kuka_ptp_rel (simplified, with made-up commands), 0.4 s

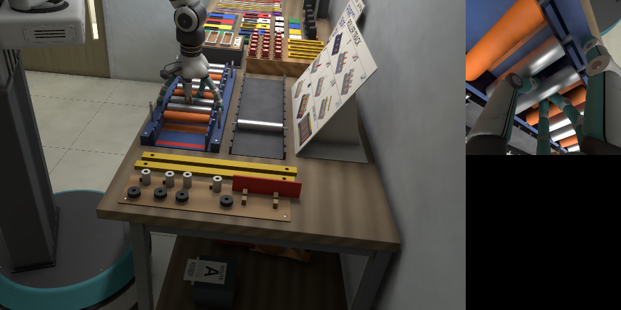R joints 22 34 126 11 20 -101, 445 -137 848, 3 6 -100, 36 93 7, 23, tips 0 -22 147, 89 -29 145, 10 16 145, -10 16 145, -89 -29 145. Torso joints 728. Base. Camera 221 -1242 1425, 26 78 -56, 96 -27 6

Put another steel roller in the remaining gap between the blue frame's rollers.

PTP_REL {A1 0.08, A2 0.07, A3 -0.10, A4 -0.03, A5 0.04, A6 -0.05}
GRIP(24.8)
SET_thumb({thumb_x 0.0, thumb_y -23.1, thumb_z 13.2})
SET_middle({middle_x -2.9, middle_y 15.7, middle_z 5.8})
SET_ring({ring_x 1.1, ring_y 15.8, ring_z 6.8})
